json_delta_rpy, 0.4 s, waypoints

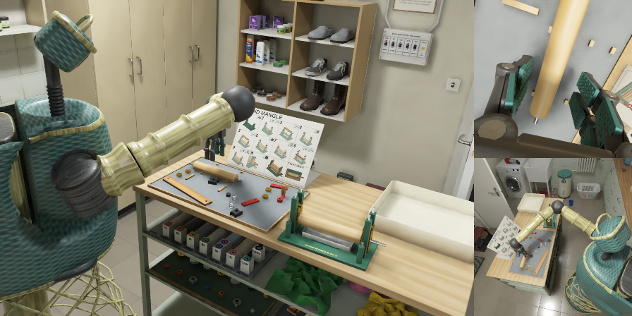R 707 247 119, 0 -1 -100, 89 45 0, 60. Base. Camera -107 -1324 908, 46 78 -41, 87 -49 4

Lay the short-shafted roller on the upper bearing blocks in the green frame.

{"arm": {"position": {"x": 3.7, "y": -1.5, "z": -84.7}}}
